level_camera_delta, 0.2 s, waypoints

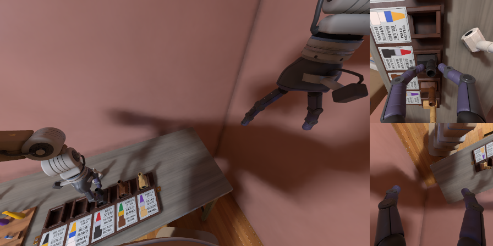R 227 207 225, 0 100 0, -99 0 10, 126, tips 0 -74 146, 0 74 147. L -371 575 191, 0 100 -2, -38 2 92, 27, tips 0 22 146, 0 -21 147. Base. Head 6 43. Camera 655, 0 68 74, 100 0 0

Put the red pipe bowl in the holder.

R500500500i500500500 L499491500500501500513t500506500i500492500 B500500500
